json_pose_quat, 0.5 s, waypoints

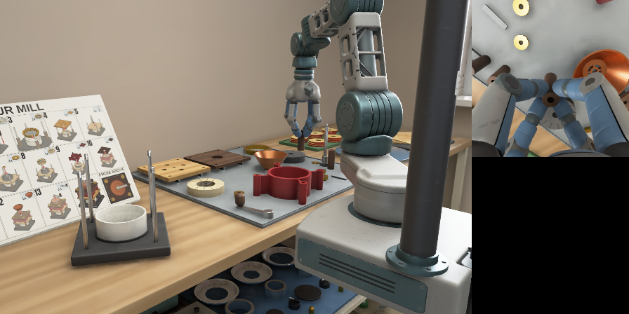R 488 -301 134, 0 0 -100, 100 0 0, 15, tips 0 -17 158, 17 0 157, 0 18 158, -17 0 158. Base. Camera -274 786 397, 67 -70 -26, -72 -69 0
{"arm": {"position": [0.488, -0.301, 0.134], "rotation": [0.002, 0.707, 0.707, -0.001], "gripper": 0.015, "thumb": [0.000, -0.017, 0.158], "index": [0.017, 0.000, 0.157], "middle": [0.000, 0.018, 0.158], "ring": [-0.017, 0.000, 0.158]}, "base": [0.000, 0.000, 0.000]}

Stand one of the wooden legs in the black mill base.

{"arm": {"position": [0.503, -0.105, 0.173], "rotation": [0.000, 0.707, 0.707, -0.001], "gripper": 0.000, "thumb": [0.000, -0.007, 0.153], "index": [0.005, 0.000, 0.151], "middle": [0.000, 0.004, 0.150], "ring": [-0.004, 0.000, 0.152]}}
